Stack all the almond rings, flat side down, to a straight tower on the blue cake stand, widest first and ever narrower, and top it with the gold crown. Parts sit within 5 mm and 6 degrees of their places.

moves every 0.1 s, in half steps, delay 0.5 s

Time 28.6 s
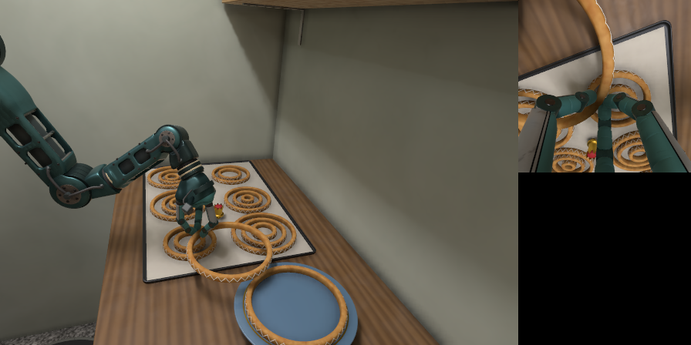C526 R470623413499600500415499553005t500479651i506503651m496503652e397596417

R570504442499494497500
R552508459
R534516475
R517516490
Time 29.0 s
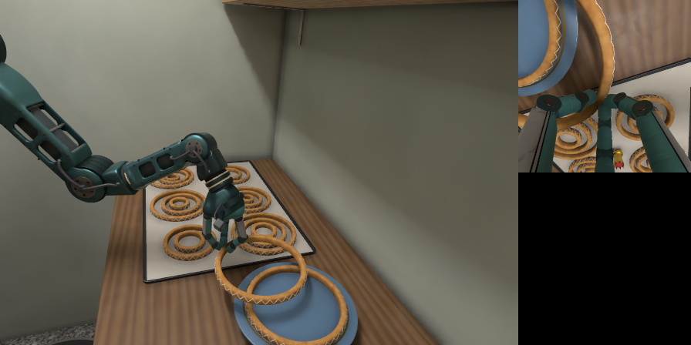C526 R488622398499600500414499552005t500479651i505503651m496503652e412587410

R505510498
hold
hold
hold
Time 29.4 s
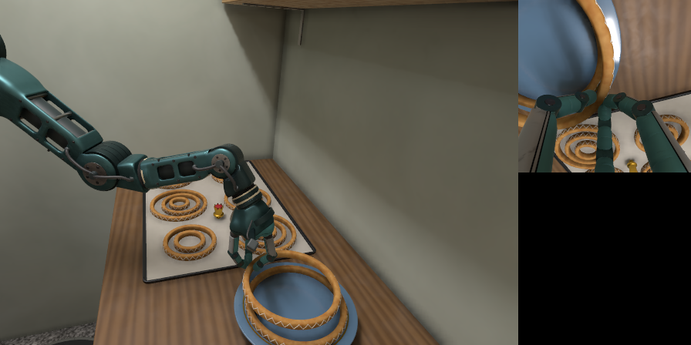C526 R503624385499600500412499548005t500479651i505503651m496503652e424573403

R500506500
R500514500
R499518502
R499518502
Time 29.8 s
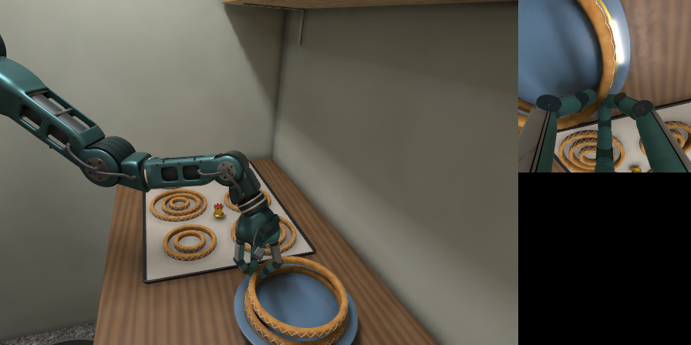C526 R505626384499600500412499548005t500479651i505503651m495503652e425572402

R500514500
R498510499
R500504500
hold
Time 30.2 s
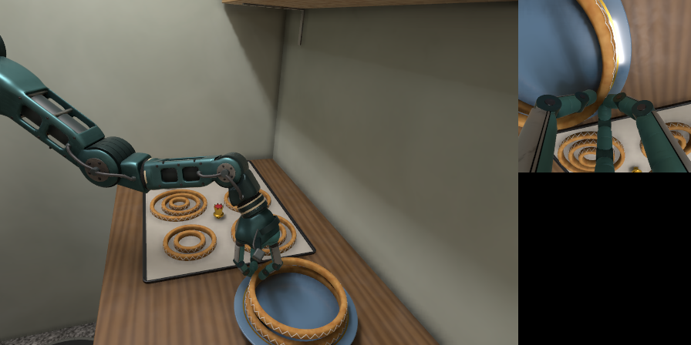C526 R505628384499600500412499548005t500479651i505503651m496503652e424573402

hold
hold
Rt500516493i480488485m522487484
Rt500501500i499500500m501500500
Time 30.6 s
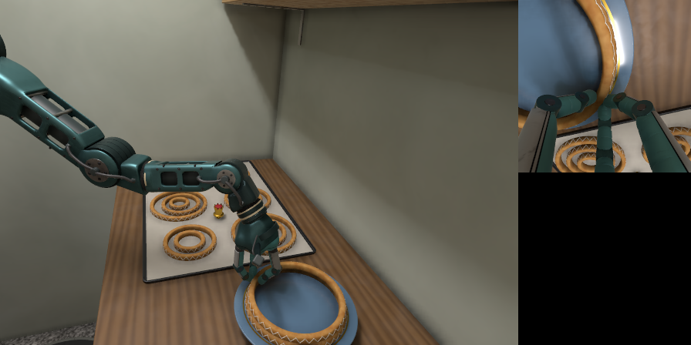C526 R505630384500600500412500548005t500479651i505503651m495503652e424573402

Rt500499500i501500500m499500500
Rt500499499i501501499m499501499
Rt500499499i501500499m499501499
Rt500498499i501501499m498501499
Rt500492500i509505500m491505500
Rt500492501i512507500m484509500
Rt500495501i511506501m487508501
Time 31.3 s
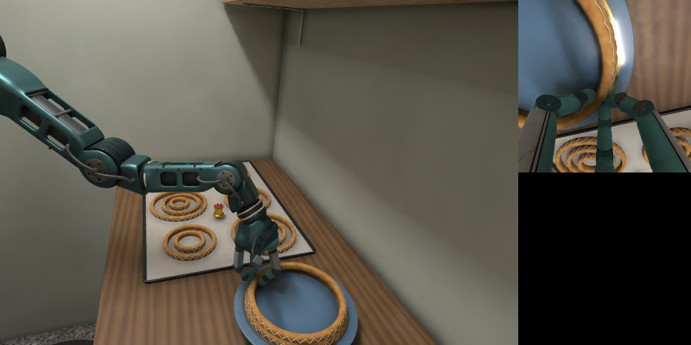C526 R505630384500600500412500548010t500476652i508504653m494504653e424573402

Rt500500501m492504501
R500490500t500503500
R499472502t500504500
R496460516t500505500
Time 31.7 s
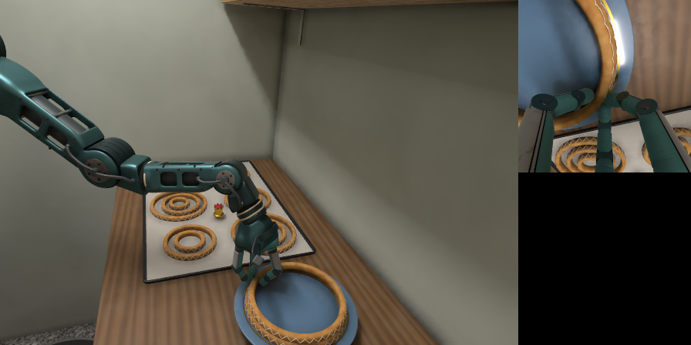C526 R505630384500600500412500548016t500473651i510506652m491505652e424573402

R492456540500498500500t500505500
R486466570
R481482594
R478500606
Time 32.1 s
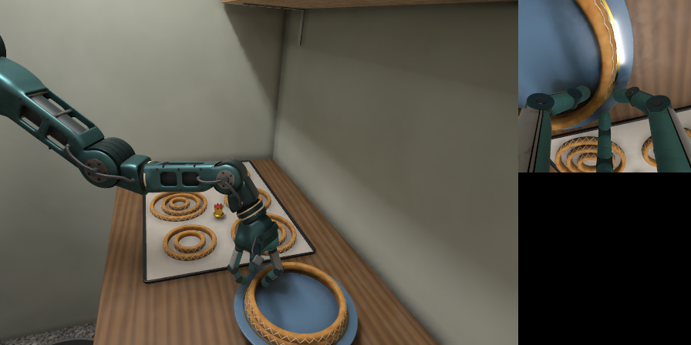C526 R505629384500600500412500548035t500470652i520512652m479512653e424573403

R477510607
R479514608502498501500
R477518607
R480518606500498500500
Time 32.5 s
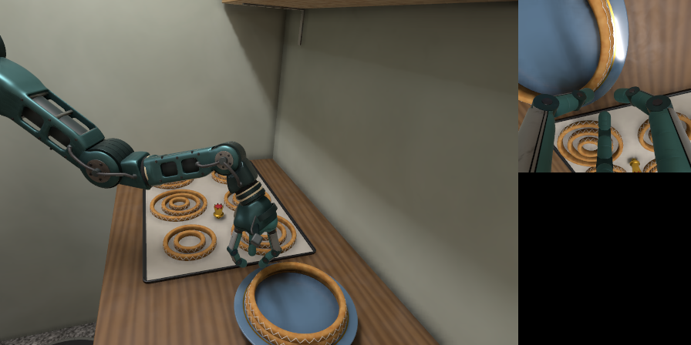C526 R503621394500600500412500548032t500475652i520512652m479512653e422577409

R477522607
R477522607500496500500
R479522604
R481522594
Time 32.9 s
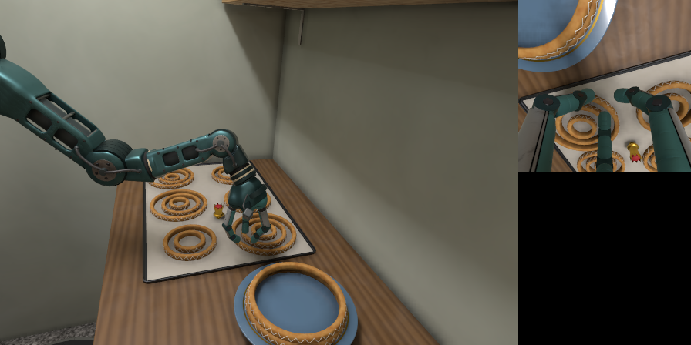C526 R498623416500600500412500547032t500476652i520512652m479512653e418580420

R484522580
R489522558502498501500
R494522534
R498518514
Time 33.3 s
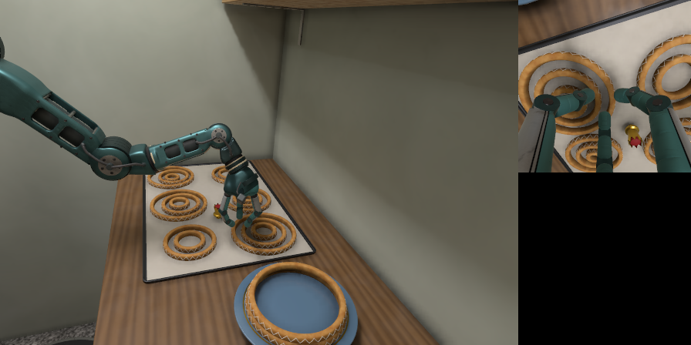C526 R493628438500600500411501545032t500476652i520512652m479512653e415581430

R498510504500500500500
hold
hold
hold
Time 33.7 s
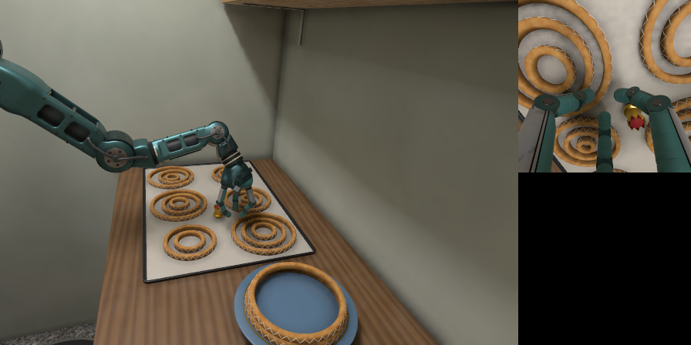C526 R491632453500600500411500545032t500476652i520512652m479512653e414580436

R500512500
R500522500
R500528500
R499528502
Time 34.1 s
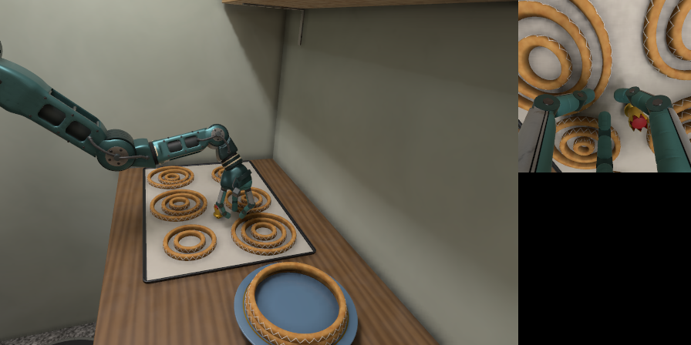C526 R490634454500600500410500544032t500476652i520512652m479512653e414580437

R499524502
R500516500
R500508500
hold
hold
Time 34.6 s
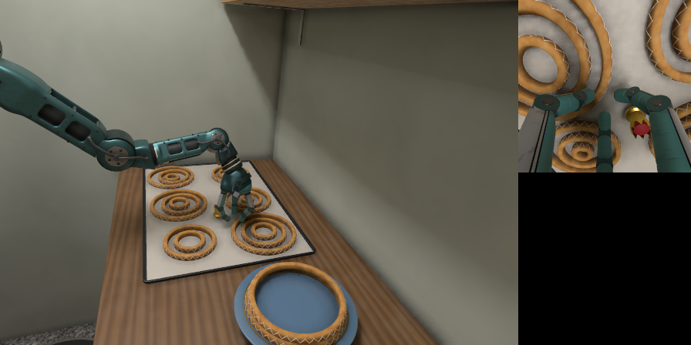C526 R490638454500600500410500544032t500476652i520512652m479512653e414580437

Rt500499500i498499500m503498500
Ri496498500m505497500
hold
Ri496497500m505497500
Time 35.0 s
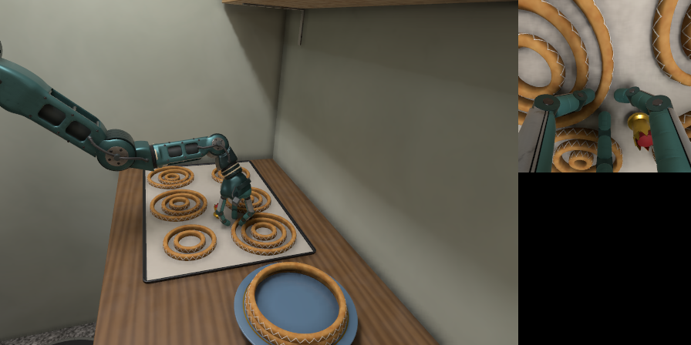C526 R490642455500600500410500544032t500476652i520512652m479512653e414580437

Ri496497500m505497500
Ri496497500m505497500
Ri495497500m505497500
Ri495497500m505497500
Ri495497500m505497500
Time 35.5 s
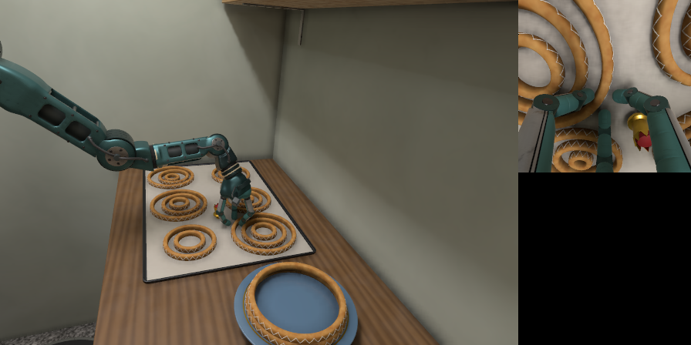C526 R490642455500600500410500544027t500475652i517510652m483510653e414580437

Ri495497500m505497500
Ri495497500m505497500
Ri495497499
Rt500512495i484491489m516491489
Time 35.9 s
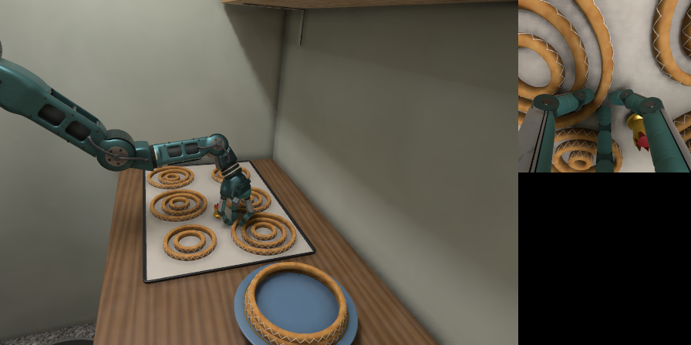C526 R490642455500600500410500544020t500475652i513507653m488507653e414580437

Rt500524488i471483475m529483474
Rt500532481i463479461m537478460
Rt500530482i467481464m535480463
R500500500t500529483i467481465
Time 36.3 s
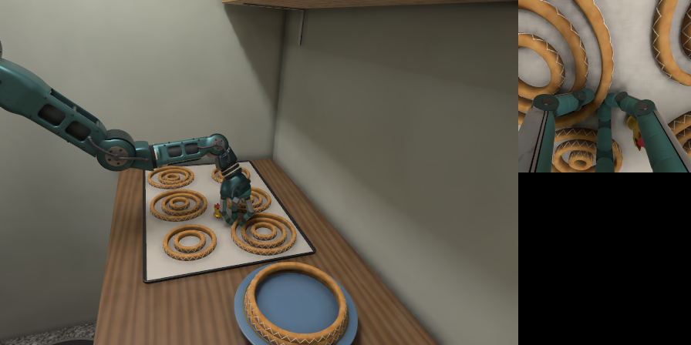C526 R490641455500600500410500544011t500475652i507504653m493504654e414580437

hold
hold
R500480500
R501458498
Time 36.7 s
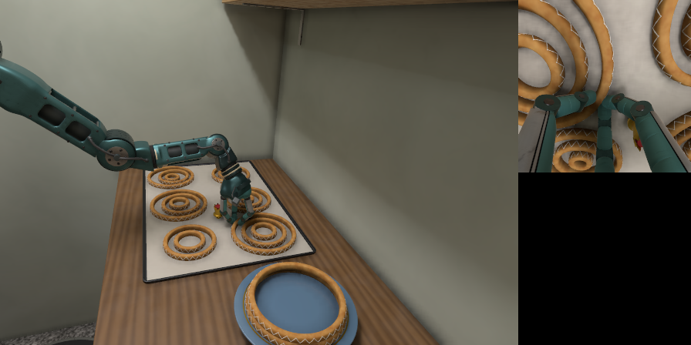C526 R490642455500600500410500544003t500479650i503502651m497502651e414580437

R504434484
R508426466
R514434434
R519450406
R522460390
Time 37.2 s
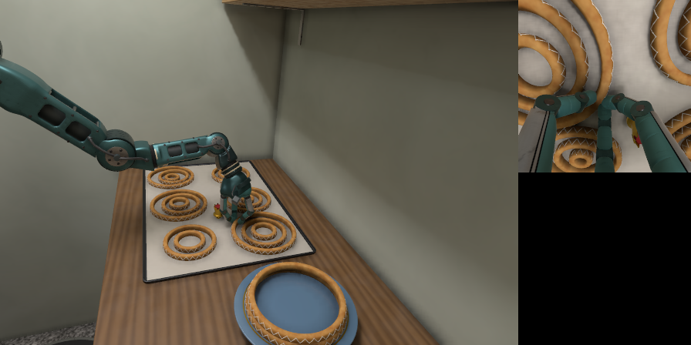C526 R490638455500600500410500544003t500479650i504502651m496502651e414580436

R523464388
R523470388
R523476388
R523484386
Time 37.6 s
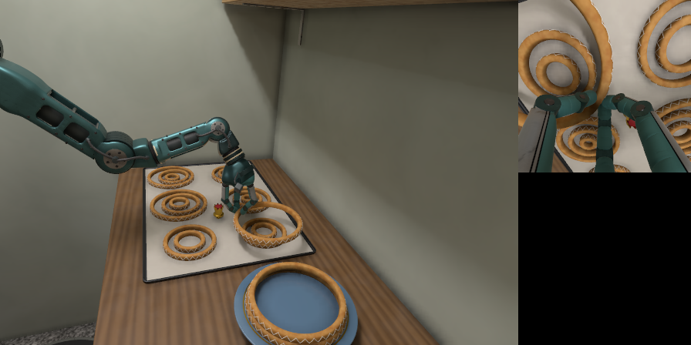C526 R493625442500600500410500544003t500479650i504502651m496502651e415581431

R524490384
R523498386
R523504388
R521508403
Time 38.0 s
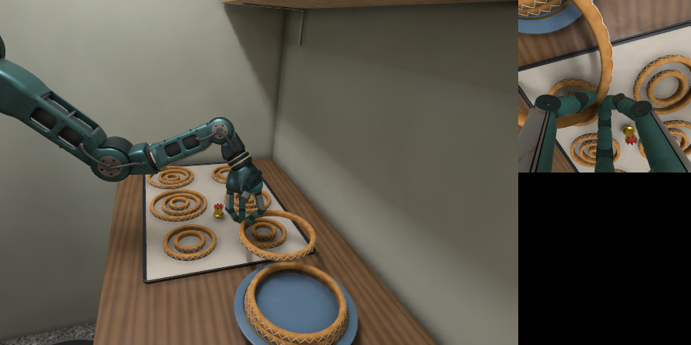C526 R497619419500600501410499544003t500479650i504502651m496502651e419579420

R516510420
R512514446
R506518470
R502514490
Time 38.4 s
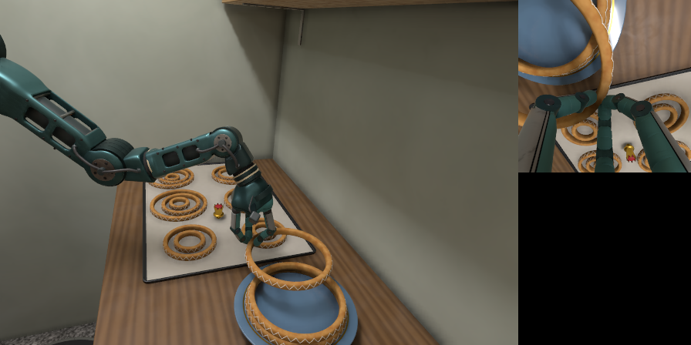C526 R502618398499600501410499544003t500479650i504502651m496502651e422577411

hold
R499500502
hold
hold
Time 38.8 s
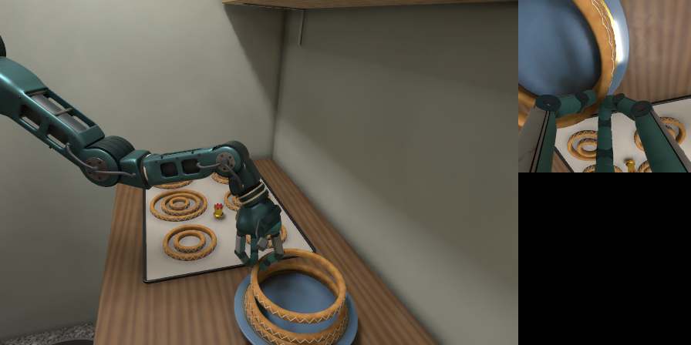C526 R505621383499600501410499544003t500479650i504502651m496502651e425572401

R500506500
R500514500
R498518499498498499500
R498518499
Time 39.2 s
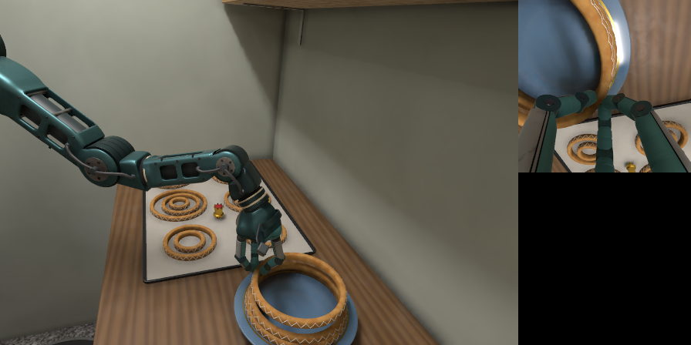C526 R505622382500600500410500544003t500479650i504502651m496502651e425572401

R497514501
R499510502
R500506500
hold
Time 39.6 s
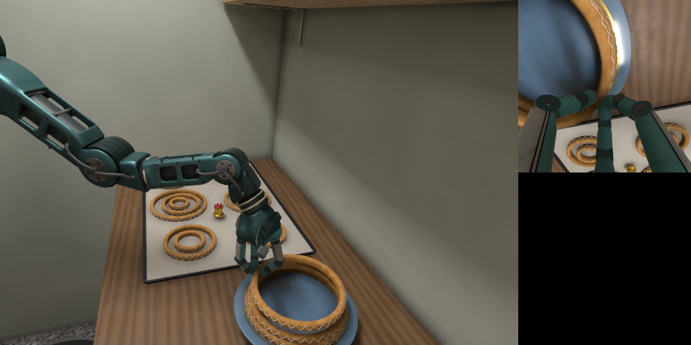C526 R505624382500600500410500544003t500479650i504502651m496502651e425572401

hold
hold
Rt500515493i481489485m520488484
Rt500501500i499500500m500500501
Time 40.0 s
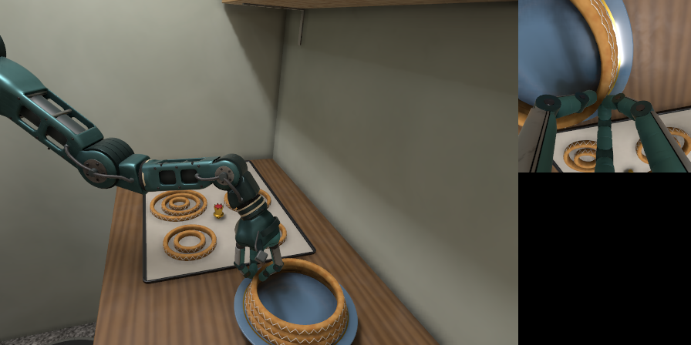C526 R505627382500600500410500543003t500479650i504502651m496502651e424573401

Rt500499500i501500500m499500500
Rt500499500i501501500m499501500
Rt500499499i502501500m498501499
Rt500498499i502501499m499501499
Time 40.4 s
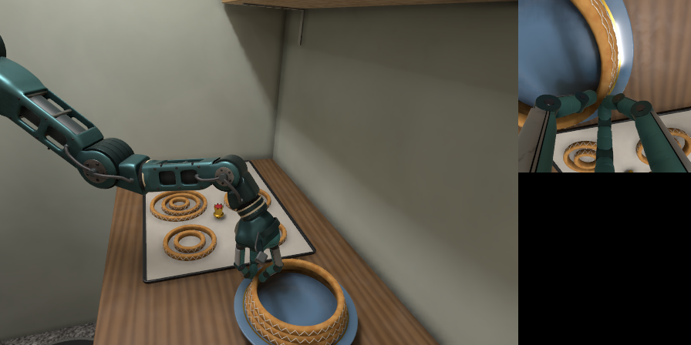C526 R505627382500600500410500544003t500479650i504502651m496502651e424573401

Rt500492500i510506500m492505499
Rt500491501i513508501m487508500
Rt500494502
Rt500499501i508504501
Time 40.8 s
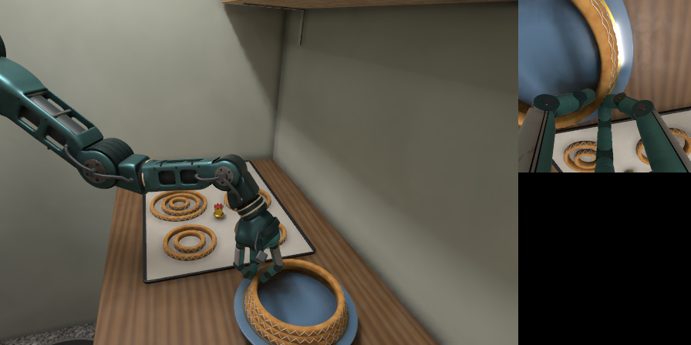C526 R505627382500600500410500543009t500477651i506503651m494504653e424573401

R500490500t500502501
R499470502t500504500
R489458515500502500500t500504500
R472456536500504500500t500505500
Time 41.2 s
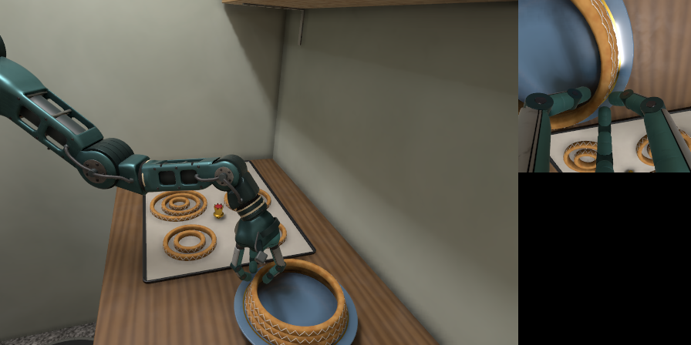C526 R505627382500600500410500544028t500469651i515509652m485509652e424573401

R450468557500506500500t500504500
R436482575502506501500
R430496586501506503500
R428502589499506502500
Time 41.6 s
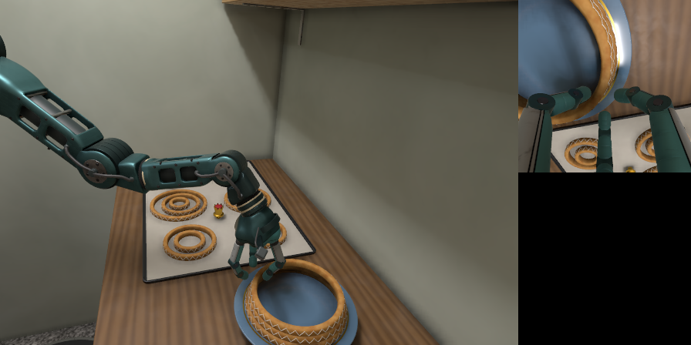C526 R504622383500600500410501544034t500471652i521512652m480512652e424574402

R426506588
R426508588
R426510590
R426510588
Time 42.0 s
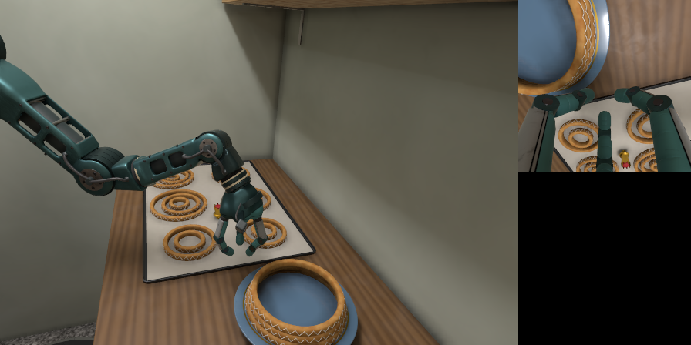C526 R494617395501600500412501547032t500475652i521512652m479512652e418581407

R426512588
R429514587502498501500
R429516587502496501500
R429516587501496503500
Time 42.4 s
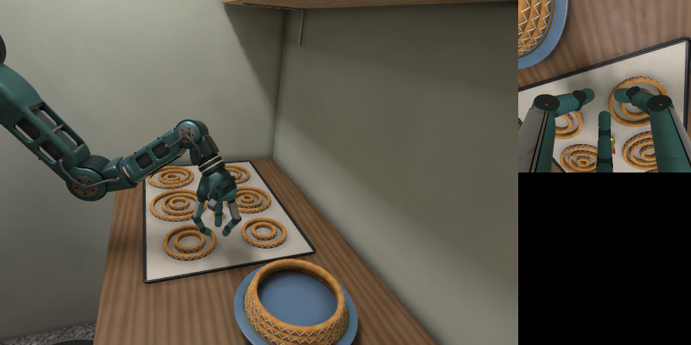C526 R477619416501600499413501549032t500475652i521512652m479512652e404592418

R427516587501496503500
R429516587502496501500
R429518587500494500500
R427518587499494502500
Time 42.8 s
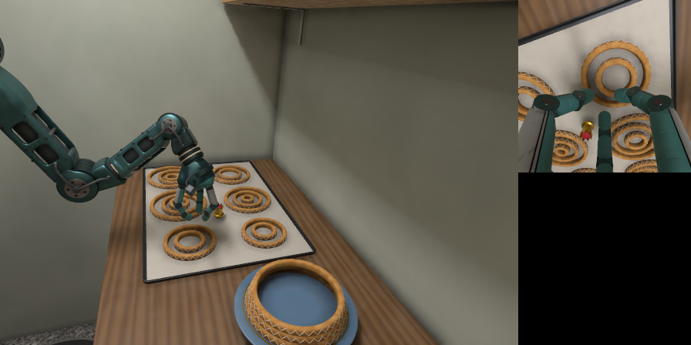C526 R464621432501600500413501548032t500475652i521512652m479512652e395596423

R427518587501494503500
R430518586502496501500
R430518586500496500500
R430516586500494500500
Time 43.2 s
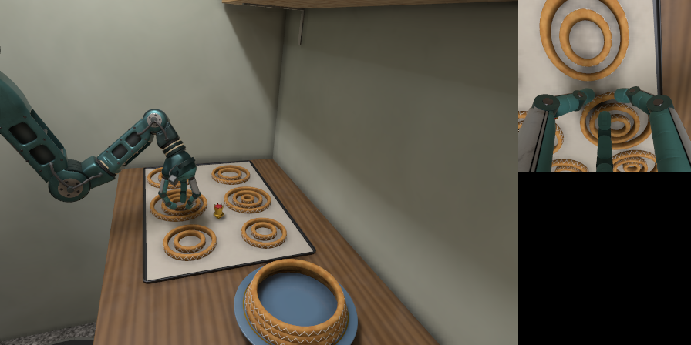C526 R447625452501600500411501545032t500475652i521512652m479512652e383600429

R435516577501494503500
R446516566501496503500
R460518548
R477522529502498501500
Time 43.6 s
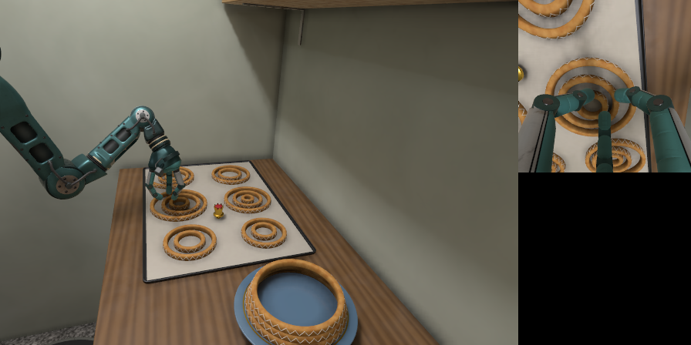C526 R434628468501600500409501542032t500475652i521512652m479512652e378601433

R489520515
R496510505
hold
hold
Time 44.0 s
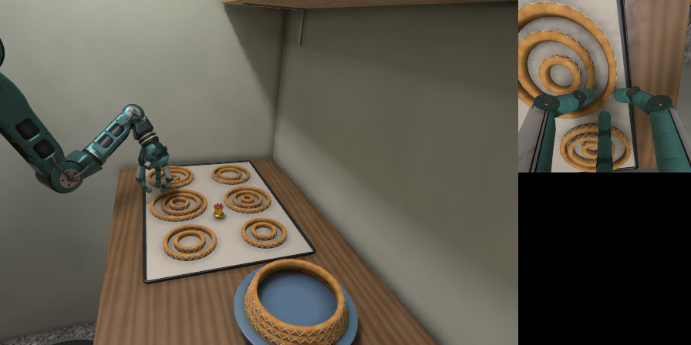C526 R422632483500600499408501539032t500475652i521512652m479512652e374600438

R500512500
R500522500
R500528500
R500526500
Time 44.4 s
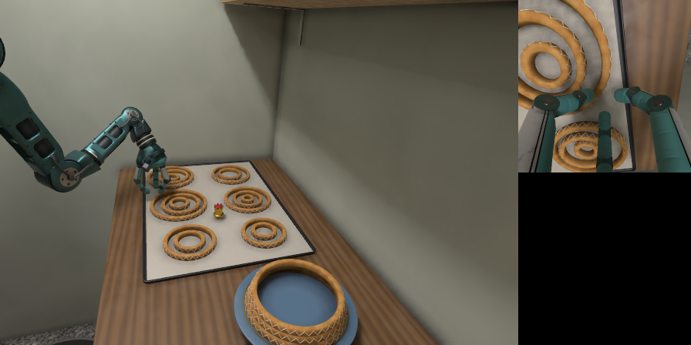C526 R419635486500600500408500539032t500475652i521512652m479512652e372600439

R500522500
R500516500
hold
hold
hold
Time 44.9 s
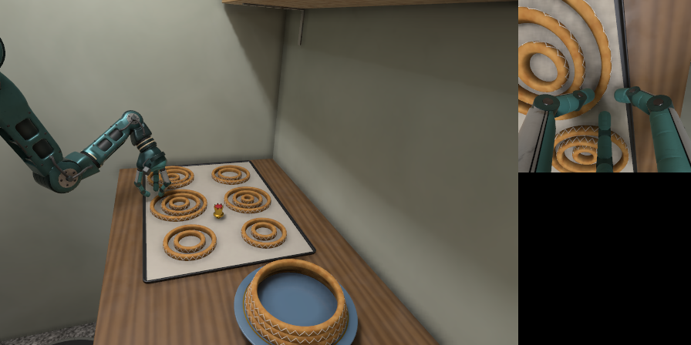C526 R419639486500600500408500539032t500475652i521512652m479512652e372601438

Rt500505500i496498500m504498500
hold
Rt500505500m504498500
Rt500505500i496498500m504498500
